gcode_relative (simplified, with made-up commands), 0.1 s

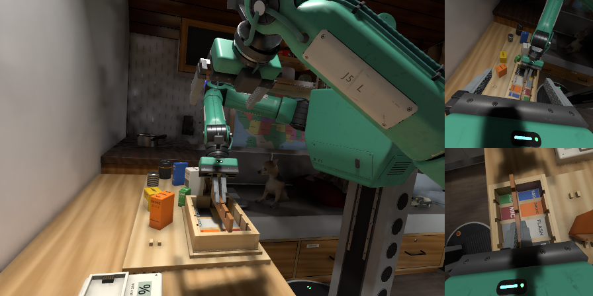R 549 -30 854, 12 59 -80, 98 -20 0, 8. L 630 101 1120, -6 -81 -59, -100 6 1, 110. Camera 833 534 1096, -43 -89 -15, -90 42 10

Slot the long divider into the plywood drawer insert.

T1 G91 G1 X0.0 Y0.4 Z-9.7 A0.5 B-0.2 C0.1 S0.0
T2 G91 G1 X0.0 Y-0.1 Z0.0
